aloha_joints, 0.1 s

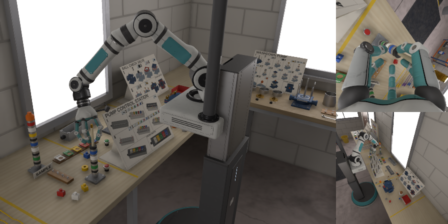R joints -35 43 96 31 60 -65, 413 388 978, -44 24 -87, 22 96 15, 46, tips 0 -31 146, 30 -10 146, 18 26 147, -18 25 147, -29 -10 146. Torso joints 778. Base. Camera -506 1332 1744, 44 -79 -43, -86 -51 4
[-0.614, 0.752, 1.672, 0.549, 1.039, -1.128, 0.29, 0.000, -0.031, 0.146, 0.030, -0.010, 0.146, 0.018, 0.026, 0.147, -0.018, 0.025, 0.147, -0.029, -0.010, 0.146, 0.778, 0.000, 0.000, 0.000]

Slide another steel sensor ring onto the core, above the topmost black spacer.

[-0.610, 0.687, 1.675, 0.392, 0.984, -1.019, 0.29, 0.000, -0.031, 0.146, 0.030, -0.010, 0.146, 0.018, 0.026, 0.146, -0.018, 0.025, 0.146, -0.029, -0.010, 0.146, 0.778, 0.000, 0.000, 0.000]
